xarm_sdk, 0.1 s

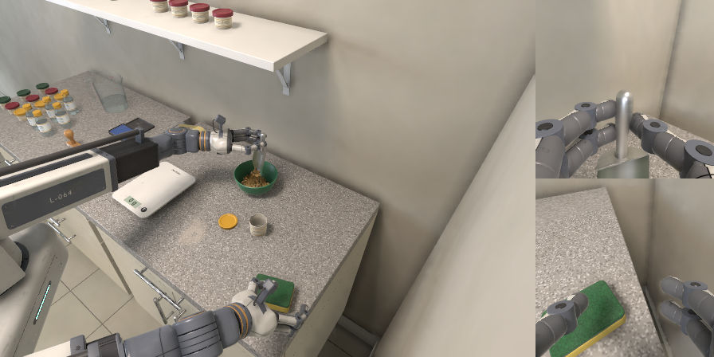R 619 89 92, 66 47 -58, 56 -83 -4, 64, tips 0 -41 145, 12 40 147, -12 40 147. L 627 539 179, 99 -11 -4, -10 -99 4, 7, tips 0 11 145, 12 -13 146, -12 -12 146. Camera 530 -238 735, 11 74 -67, 99 -15 0
right.set_servo_cartesian([619.2, 89.3, 92.3, -176.5, -54.3, 31.0])
right.set_gripper_position(431)
right.move_thumb(0.0, -41.1, 145.2)
right.move_index(11.5, 40.0, 146.9)
right.move_middle(-11.5, 39.8, 146.8)
left.set_servo_cartesian([626.7, 538.9, 179.0, 132.5, -86.8, 41.4])
left.set_gripper_position(46)
left.move_thumb(0.0, 11.3, 144.8)
left.move_index(11.5, -13.4, 146.2)
left.move_middle(-11.5, -11.8, 145.9)

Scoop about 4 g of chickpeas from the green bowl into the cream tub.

right.set_servo_cartesian([619.2, 89.2, 92.2, -176.5, -54.3, 31.0])
right.set_gripper_position(427)
right.move_thumb(0.0, -41.3, 145.2)
right.move_index(11.5, 40.1, 146.9)
right.move_middle(-11.5, 40.1, 146.8)
left.set_servo_cartesian([618.1, 537.6, 177.8, 3.1, -86.1, 170.7])
left.set_gripper_position(0)
left.move_thumb(0.0, -17.7, 127.7)
left.move_index(11.5, 13.0, 132.7)
left.move_middle(-11.5, 11.7, 133.7)
